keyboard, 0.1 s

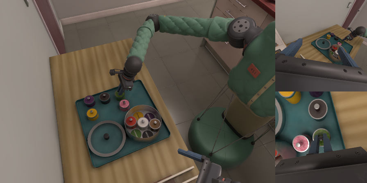R -105 889 621, -38 91 -13, -31 0 95, 13. L 107 610 139, -82 33 46, 50 3 87, 110. Camera 950, 0 82 57, 100 1 0

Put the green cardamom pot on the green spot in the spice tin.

R> r9 x7
